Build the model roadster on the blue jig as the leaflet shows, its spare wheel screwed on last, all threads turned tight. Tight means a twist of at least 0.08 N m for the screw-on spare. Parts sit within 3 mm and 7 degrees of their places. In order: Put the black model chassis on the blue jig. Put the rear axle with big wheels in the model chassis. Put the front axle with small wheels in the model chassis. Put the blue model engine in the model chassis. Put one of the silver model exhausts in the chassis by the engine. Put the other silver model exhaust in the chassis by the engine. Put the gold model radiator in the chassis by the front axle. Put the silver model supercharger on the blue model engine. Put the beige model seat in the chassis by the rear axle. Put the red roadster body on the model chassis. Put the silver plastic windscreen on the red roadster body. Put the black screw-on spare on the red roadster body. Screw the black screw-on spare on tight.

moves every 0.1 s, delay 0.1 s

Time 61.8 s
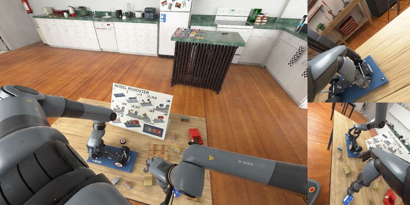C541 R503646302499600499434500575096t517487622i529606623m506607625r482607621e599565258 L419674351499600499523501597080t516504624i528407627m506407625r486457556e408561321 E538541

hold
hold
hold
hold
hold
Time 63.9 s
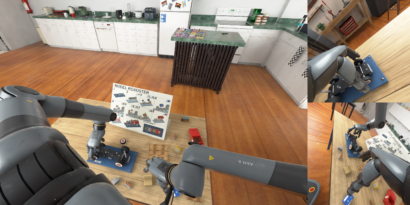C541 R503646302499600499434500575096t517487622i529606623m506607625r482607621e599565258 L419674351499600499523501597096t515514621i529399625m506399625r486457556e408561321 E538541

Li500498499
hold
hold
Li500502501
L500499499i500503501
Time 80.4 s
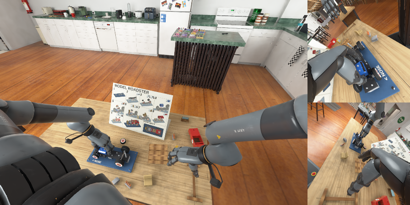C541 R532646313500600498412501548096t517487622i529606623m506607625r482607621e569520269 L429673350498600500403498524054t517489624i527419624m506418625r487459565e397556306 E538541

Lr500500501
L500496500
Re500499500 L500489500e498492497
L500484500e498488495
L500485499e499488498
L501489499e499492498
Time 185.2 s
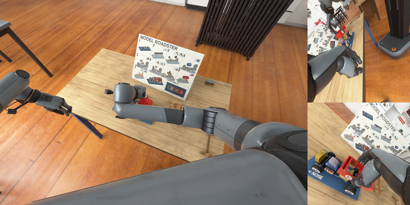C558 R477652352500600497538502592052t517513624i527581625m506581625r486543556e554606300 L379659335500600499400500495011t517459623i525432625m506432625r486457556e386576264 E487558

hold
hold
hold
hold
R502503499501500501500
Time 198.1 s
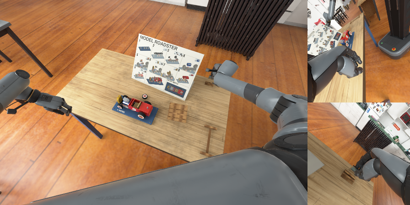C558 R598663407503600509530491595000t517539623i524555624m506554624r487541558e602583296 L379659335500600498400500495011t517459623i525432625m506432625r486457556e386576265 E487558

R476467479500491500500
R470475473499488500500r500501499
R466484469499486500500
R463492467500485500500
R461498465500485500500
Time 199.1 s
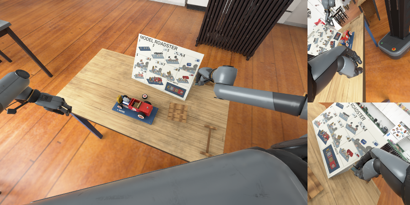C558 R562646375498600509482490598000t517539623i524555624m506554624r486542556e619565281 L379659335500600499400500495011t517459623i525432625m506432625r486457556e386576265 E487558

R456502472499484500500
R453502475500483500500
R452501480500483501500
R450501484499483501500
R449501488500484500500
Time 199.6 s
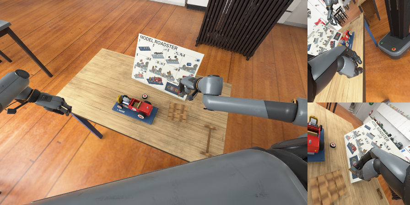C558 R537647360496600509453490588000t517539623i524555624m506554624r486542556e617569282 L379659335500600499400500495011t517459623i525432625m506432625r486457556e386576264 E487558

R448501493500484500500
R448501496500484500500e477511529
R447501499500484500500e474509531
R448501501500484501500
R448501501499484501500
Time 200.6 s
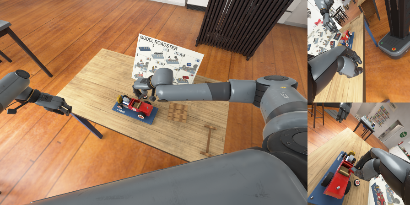C558 R479649356492600504410491543000t517539623i524555624m506554624r486542556e586580312 L379659335500600499400500495011t517459623i525432625m506432625r486457556e386576264 E487558

R477518500500493500500
R492520500
R499510500
hold
hold
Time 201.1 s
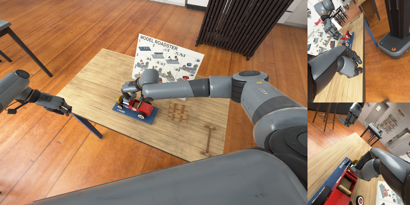C558 R467655356491600503406491532000t517539623i524555624m506554624r486542556e573582317 L379659335500600499400500495011t517459623i525432625m506432625r486457556e386576264 E487558

hold
hold
R501501499503499499500
R502502498506499498500
R502502497508500498500
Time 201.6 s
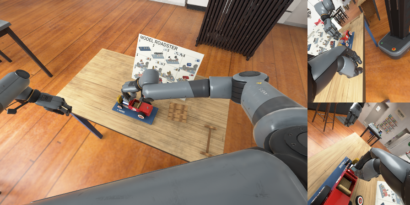C558 R467655356492600505405491531000t517539623i524555624m506554624r486542556e574582317 L379659335500600499400500495011t517459623i525432625m506432625r486457556e386576264 E487558

R502502497507500498500
R501504498505500498500
R500506499503500499500
R499504498
R499502497
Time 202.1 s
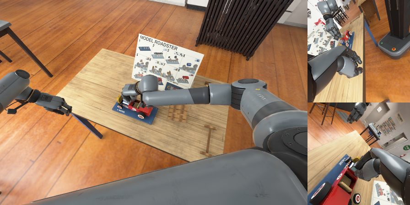C558 R467657355495599515405491530000t517539623i524555624m506554624r486542556e574587314 L379659335500600499400500495011t517459623i525432625m506432625r486457556e386576265 E487558

R500501498498500501500e499496503
R500501500495500502500
R501502503492500502500
R501504503490500501500
R501505503492501501500
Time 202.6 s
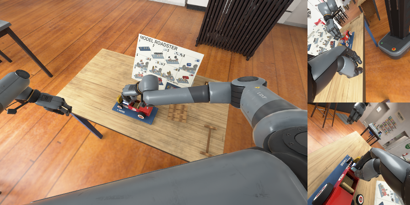C558 R467658355493599509405491530000t517539623i524555624m506554624r486542556e574584316 L379659335500600499400500495011t517459623i525432625m506432625r486457556e386576265 E487558

R501505503496501501500
R501503501498500501500
hold
hold
hold
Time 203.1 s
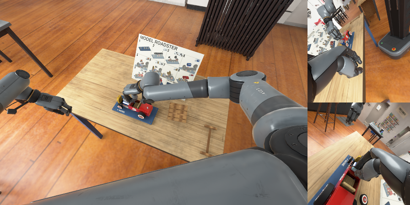C558 R467660356491600500406492532000t517539623i524555624m506554624r486542556e572582318 L379659335500600499400500495011t517459623i525432625m506432625r486457556e386576265 E487558

hold
Rt501504499i500497499m500498499
Rt500500501i500499500m500499500
Rt500499500i500501500m500501500
Rt500499500i500502500m500502500
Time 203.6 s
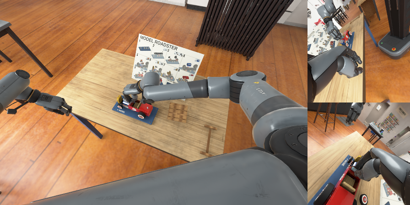C558 R467660356491600501406492532000t517539623i524555624m506554624r486542556e572582318 L379659335500600499400500495011t517459623i525432625m506432625r486457556e386576265 E487558

Rt500498499i500503500m500503500
Rt500497500i500503500m500503500
Rt500496500i500504500m500504500
R500499500m500505500r500499504
Rr500498506
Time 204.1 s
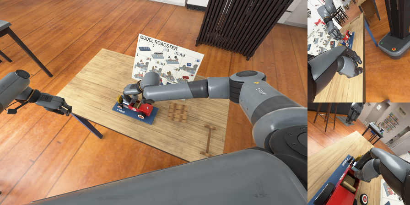C558 R468661356492600500406492532007t517535623i525559624m506558625r486542556e572582317 L379659335500600499400500495011t517459623i525432625m506432625r486457556e386576265 E487558

Rt500499500i500501500r500498508
Rt500499500i500501500
Rr500500504
hold
Rr500500502
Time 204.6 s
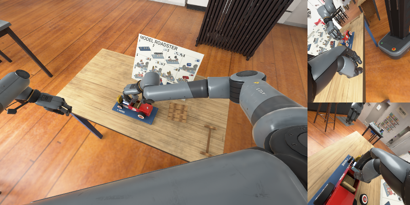C558 R468660356491600500406492532012t517533623i525561624m506562625r487540565e572582317 L379659335500600499400500495011t517459623i525432625m506432625r486457556e386576265 E487558

hold
hold
hold
hold
hold
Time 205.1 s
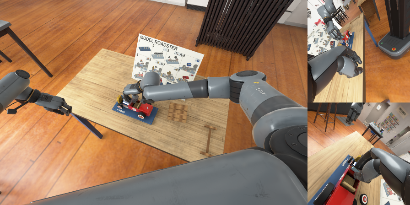C558 R468660356491600500406492532013t517533623i525561624m506562625r487540567e572582317 L379659335500600499400500495011t517459623i525432625m506432625r486457556e386576265 E487558

hold
hold
hold
hold
R500487500t500494500i501506500m500505500
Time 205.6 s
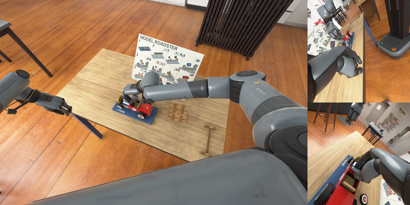C558 R468660356491600500406492532013t517533623i525561624m506562625r487540567e572582317 L379659335500600499400500495011t517459623i525432625m506432625r486457556e386576265 E487558

R502475502500502500500t500488500i501511500m500511500
R507480509500508499500t500484500i501516500m500516500
R512494514499513498500t500482500i502517500m500518500
R514504517499515498500t500485500i501515500m500515500
R514510519499516497500i501509500
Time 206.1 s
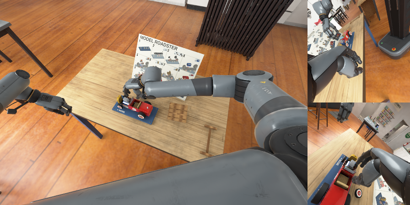C558 R471654360493600501411494545048t517515623i527579625m506580625r487540567e576581317 L379659335500600499400500495011t517459623i525432625m506432625r486457556e386576265 E487558

R514513519499517497500
R514512519499517498500
R515512518499516498500
R515512518499516498500
R514512519499516498500
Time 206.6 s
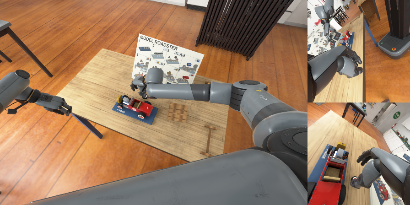C558 R479660371498600499429499570062t516508623i527586625m506586625r487540567e575588313 L379659335500600499400500495011t517459623i525432625m506432625r486457556e386576265 E487558

R514514518499515498500
R510518513499511499500
R506522507499507499500e491507498
R502514503
R501504501
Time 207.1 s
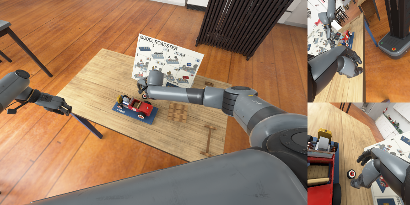C558 R485669378501600497445503584062t516508623i527586625m506586625r487540567e570592311 L379659335500600499400500495011t517459623i525432625m506432625r486457556e386576264 E487558

hold
hold
hold
R500513500t500507500i499494500m500495500
R499525501500500501500
R499527500m500495500
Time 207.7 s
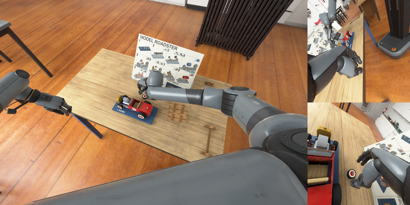C558 R485672378501600497445503584060t516509623i527585625m506585625r487540567e568593311 L379659335500600499400500495011t517459623i525432625m506432625r486457556e386576265 E487558

R499521500t500504500i500495500m500495500
R500512499t500504500i500495500m500495500
Ri500495500m500495500
Rt500504500i500495500m500495500
Rt500504500i500495500m500495500
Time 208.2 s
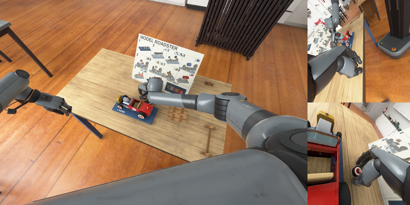C558 R484681378500600497445502584044t517517623i526576625m506577625r487540567e564597309 L379659335500600499400500495011t517459623i525432625m506432625r486457556e386576264 E487558

Ri500495500m500495500
Rt500504500i500495500m500495500
Rt500504500i500495500m500495500
Rt500504500i500495500m500495500
Rt500499500i500495500m500495500
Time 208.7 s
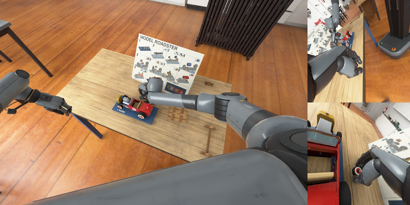C558 R484681378500600497445502584032t517522623i526569625m506570625r487540567e564597309 L379659335500600499400500495011t517459623i525432625m506432625r486457556e386576264 E487558

Rt500503500i500499500m500499500
Rt501509499i500498499m500498499r500500498
Rt502515497i500497499m500497498r500500497
Ri500495499m500495498
Rt501514497i499492498m500493498r500500497
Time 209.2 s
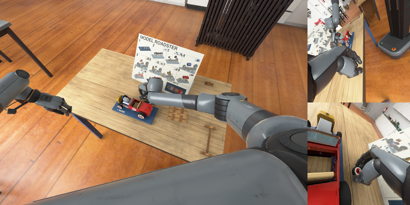C558 R484681378500600497445502584029t517523624i525568625m506569625r487540565e564597309 L379659335500600499400500495011t517459623i525432625m506432625r486457556e386576265 E487558

R500498501m500492498r500500497
R500487501
R500474500r500500497
R500466499
R500463498500499500500e516484508
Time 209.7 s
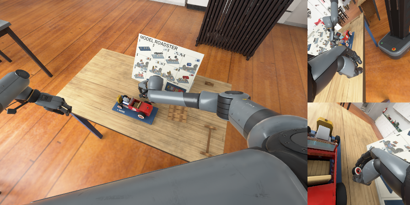C558 R485675378500600497445502584028t517524623i525567625m506569625r487540561e567595309 L379659335500600498400500495011t517459623i525432625m506432625r486457556e386576264 E487558

R501462494500498500500r500501497e519482507
R502463487500497500500e521484504
R504468477500495500500
R506474468500493500500
R508483460500492500500r500501499
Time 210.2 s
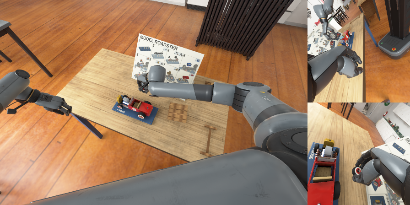C558 R485656372500600498441501581028t517524624i525567625m506568625r487541557e579587311 L379659335500600498400500495011t517459623i525432625m506432625r486457556e386576264 E487558

R509491456499491500500
R509496454499490500500
R508500457499490500500e522494488
R505511472500493500500e512500491
R502521488e502507493
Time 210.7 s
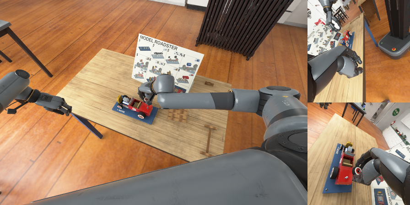C558 R490650349500600498428501570028t517524624i525567625m506568625r487542556e592585305 L379659335500600499400500495011t517459623i525432625m506432625r486457556e386576265 E487558

R500516496
R500506500499500500500
hold
hold
hold
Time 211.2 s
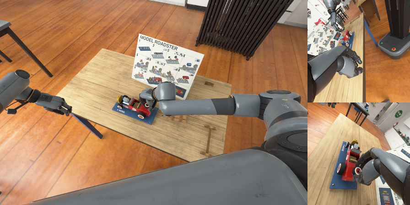C558 R491656346500600498427501568028t517524624i525567625m506568625r487542556e593587303 L379659335500600499400500495011t517459623i525432625m506432625r486457556e386576264 E487558

R500503500
R500508501499500500500
R500509501
R501508500
R500508499
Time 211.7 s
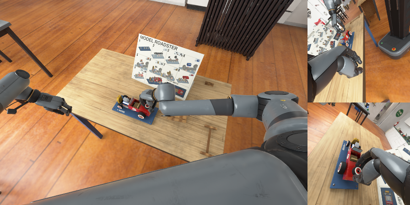C558 R491659346500600497427502568028t517523624i525567624m506568625r487542556e592588303 L379659335500600499400500495011t517459623i525432625m506432625r486457556e386576264 E487558

R501509500
R500506501
hold
R501502500
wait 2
Re500506495
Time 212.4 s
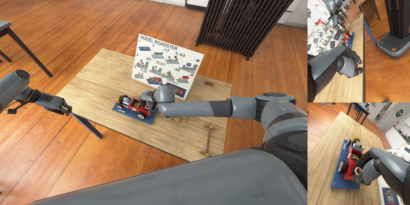C558 R491661346499600497426502568028t516523624i525567624m506568624r487542556e591589302 L379659335500600499400500495011t517459623i525432625m506432625r486457556e386576265 E487558

Re499517486
Re497525479
Re494527476
Re492527474
Re489526473
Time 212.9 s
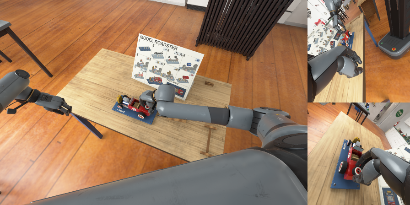C558 R490661346499600497426502568028t516523624i525567624m506568624r487542556e590598295 L379659335500600499400500495011t517459623i525432625m506432625r486457556e386576265 E487558

R502503500e491518481
Re496508491
hold
hold
R502503500500522499500
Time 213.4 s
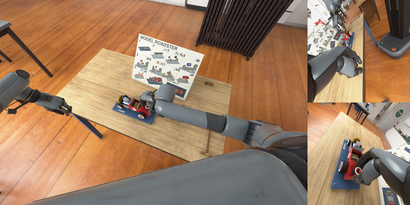C558 R491661346499600497426501568028t516523624i525567624m506568624r487542556e587605287 L379659335500600499400500495011t517459623i525432625m506432625r486457556e386576265 E487558

R502503500500544498500
R502503500500552498500
R502503499500549498500e457522478
R502503499500531499500
R502503499500511499500
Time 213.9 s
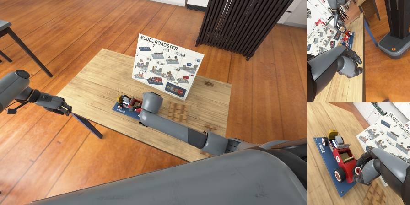C558 R491661347499600497492503600028t516523624i525567624m506568625r487542556e572617275 L379659335500600499400500495011t517459623i525432625m506432625r486457556e386576265 E487558

hold
hold
Rt501510498i500495499m500495498r500501500
Rt500503500i500498500m500498500r500501500
Rt500499500i500501500m500501500r500499500
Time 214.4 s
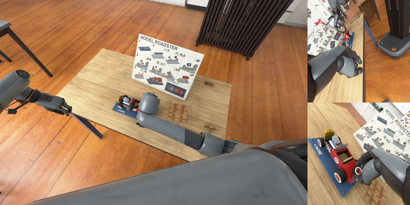C558 R490661346499600498496502600028t517523624i525567624m506568624r486543556e569618274 L379659335500600499400500495011t517459623i525432625m506432625r486457556e386576265 E487558

Rt500499500i500501500m500501500r500499500
Rt500498500i500502500m500502500
Rt500498500i500502500m500502500
Rt500494500i501506500m500506500r500500502
Rt500495500i501508500m500506500r500499505
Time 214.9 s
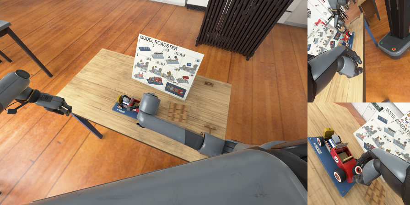C558 R491662346500600497496503600034t517521624i526571625m506571625r487542556e569618274 L379659335500600499400500495011t517459623i525432625m506432625r486457556e386576264 E487558

Rm500505500r500499507
Rt500499500i500503500r500498506
Rr500499505
Ri500499500
Rr500500502
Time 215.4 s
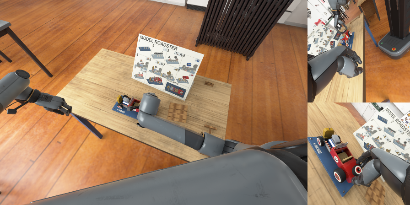C558 R491662346500600497496503600044t516516624i526578625m506577625r487540564e569618274 L379659335500600499400500495011t517459623i525432625m506432625r486457556e386576265 E487558

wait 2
R501500500501500500500
Rr500500501
R500500500501499501500
R500500500500498501500
R501500499500495500500
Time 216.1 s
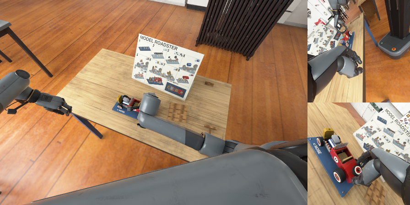C558 R491662346499600499495501600044t516516624i526577625m506577625r487540567e569618274 L379659335500600499400500495011t517459623i525432625m506432625r486457556e386576265 E487558

R500500500500489500500
R500500500500472500500
R501500500500455500500
R501499500499448501500e543467534
R501499500499446501500
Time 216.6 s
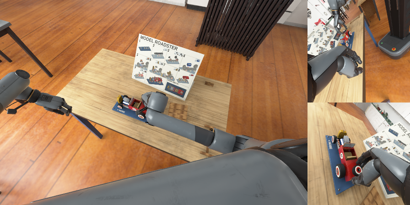C558 R491662346500600498455501589044t516516624i526577625m506577625r487540567e580613279 L379659335500600499400500495011t517459623i525432625m506432625r486457556e386576265 E487558

R501499500499449501500
R500499500499452502500
R500499500498453502500
R501498500499453501500e487468538
R501498500499452501500
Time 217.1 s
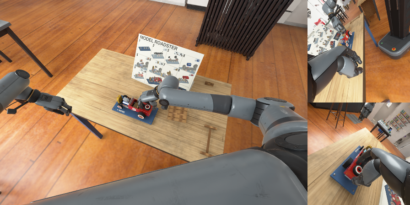C558 R492662346501600497401501515044t516516624i526577625m506577625r487540567e590590302 L379659335500600499400500495011t517459623i525432625m506432625r486457556e386576264 E487558

R500499499498449501500
R499498499498446502500
R499498498498445502500
R499498498499445501500
R500498499499445501500
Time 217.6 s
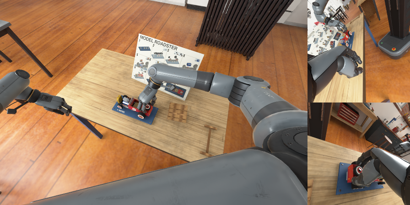C558 R492662345500600497431498427044t516516624i526577625m506577625r487540567e572585316 L379659335500600499400500495011t517459623i525432625m506432625r486457556e386576264 E487558

R500499499499445501500
R500499500500446501500
R500498500500446501500e459490504
R500498500500445501500
R500499500500455500500
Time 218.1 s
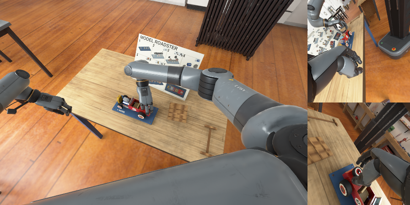C558 R492662346499600497527497404044t516516624i526577625m506577625r487540567e547581321 L379659335500600499400500495011t517459623i525432625m506432625r486457556e386576264 E487558

R500499500500477499500
hold
R500500500
hold
hold
